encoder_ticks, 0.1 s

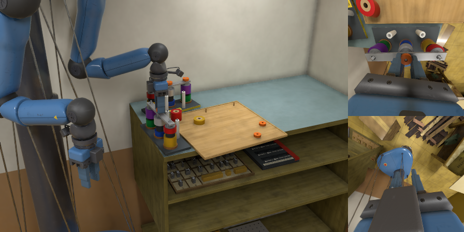R joints 9 -31 135 0 -104 0, 239 -239 124, 0 0 -100, -15 -99 0, 30. L joints 8 -25 134 0 -109 -154, 269 244 140, 0 0 -100, 56 -83 0, 28. Torso joints 834. Base. Camera 790 -1033 808, -30 84 -46, 94 33 -1
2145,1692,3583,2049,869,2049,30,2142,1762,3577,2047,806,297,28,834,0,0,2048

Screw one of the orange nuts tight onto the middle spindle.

2144,1693,3583,2049,869,2050,30,2144,1761,3575,2048,809,159,38,834,0,0,2048
